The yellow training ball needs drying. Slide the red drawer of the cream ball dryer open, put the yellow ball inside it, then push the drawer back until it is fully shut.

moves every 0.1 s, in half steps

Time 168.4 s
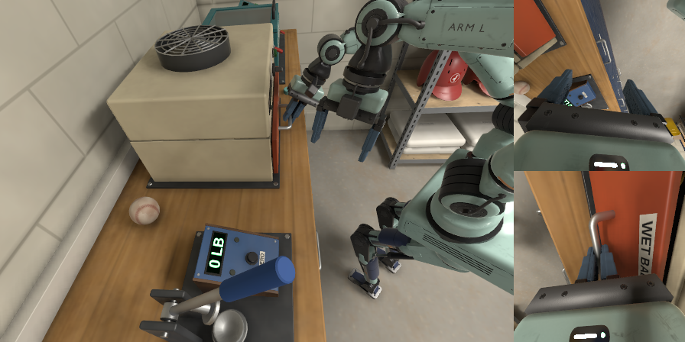C547 R511621420451586490413451505012e614559420 L532591352482597484583506444094e602535316

hold
hold
hold
hold
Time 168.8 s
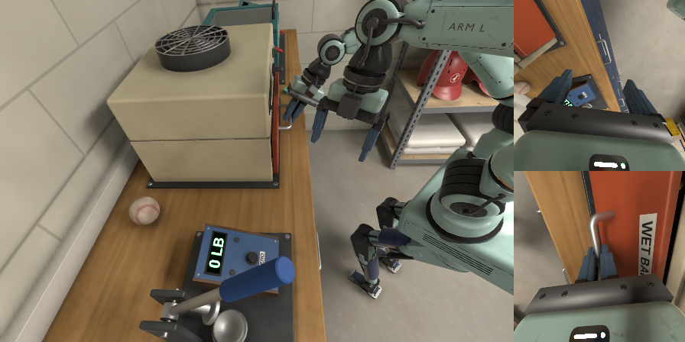C547 R511621420451586490413451505012e614559420 L533591352482597484583506444094e602535316

hold
hold
hold
hold
R498500500500500500500
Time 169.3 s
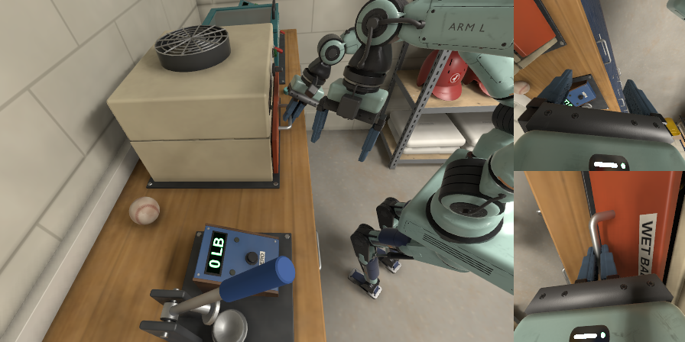C547 R511621420451586490413451505012e614559420 L533591352482597484583506444094e602535316

hold
hold
hold
hold
R498500500500500500514
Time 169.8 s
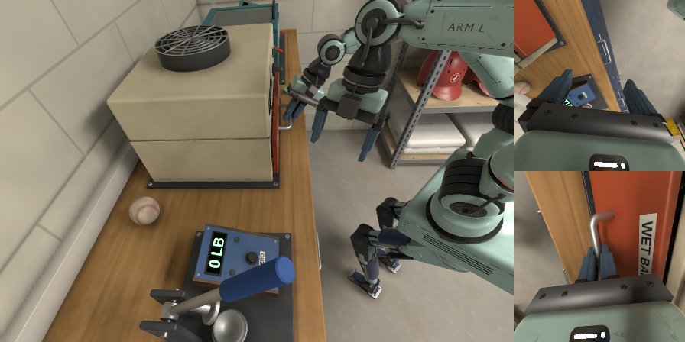C547 R511621420451586490413451505017e614559420 L532591352482597484583506444094e602535316

hold
hold
hold
R508488501500502502500
R519468503
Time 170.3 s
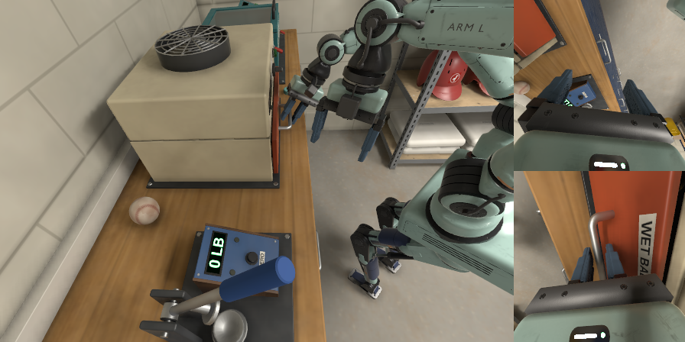C547 R511621420451586490413451505026e614559420 L532591352482597484583506444094e602535316

R539440506500502502540
R562418506500502500540 L502500500500500502500
R580410508500500500540
R590414506500500500535
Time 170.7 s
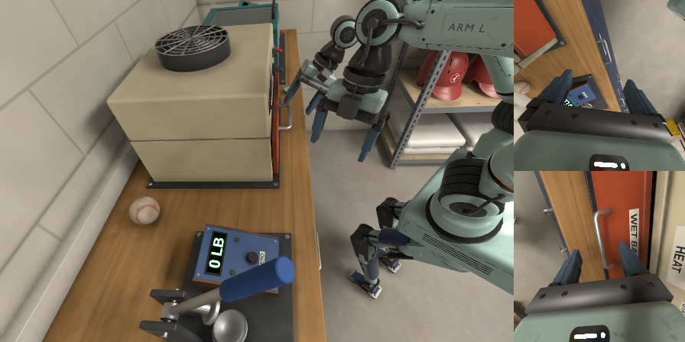C547 R520608421450586491414450506068e624551421 L532591352482597484583506444094e602535315

R588430504
R575448502
R553466502
R528482500
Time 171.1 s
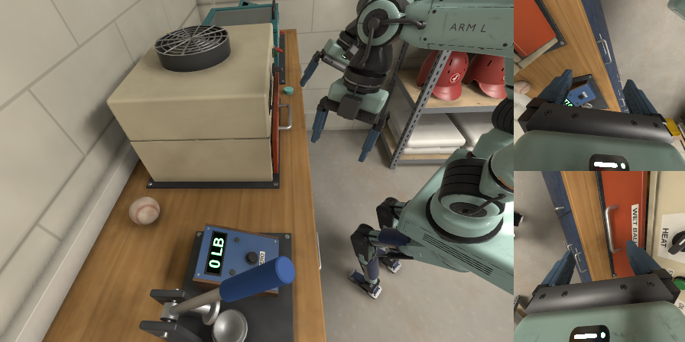C547 R534598421449586491414450506094e638543422 L533591352482597484583507444094e602535315

hold
hold
hold
hold
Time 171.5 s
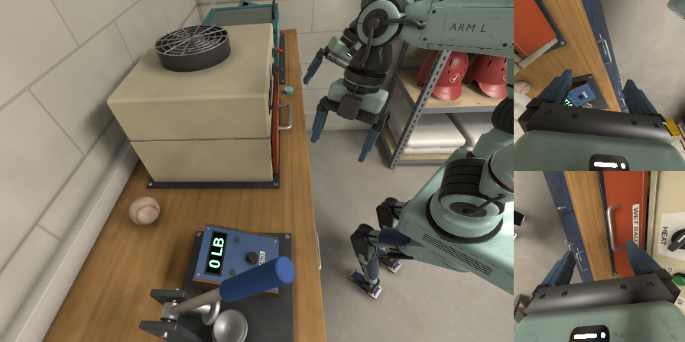C547 R535597421450586491414450506094e639542422 L532591352482597484583507444094e602535315

hold
hold
hold
hold
